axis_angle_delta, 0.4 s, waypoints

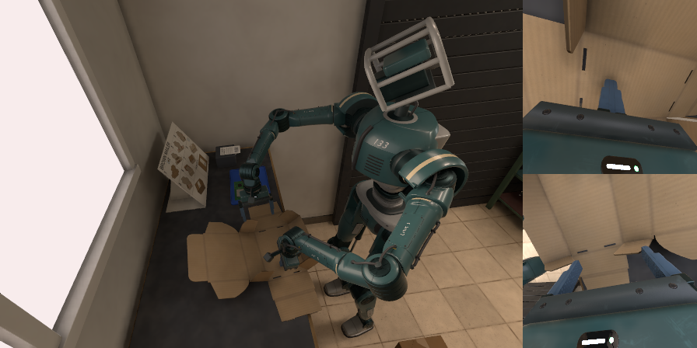R 509 -71 112, -5 18 -98, 100 0 -6, 107. L 461 118 25, 14 -22 -97, -1 -98 22, 0. Base. Camera 610 671 944, -13 -76 -64, -97 22 -6

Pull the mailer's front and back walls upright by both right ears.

right position: 1.5 -0.2 -0.4; rotation: -0.02 1.00 0.07 10.6
left position: 0.1 0.1 -1.4; rotation: 0.61 -0.56 -0.56 0.5
base: 0.0 0.0 0.0
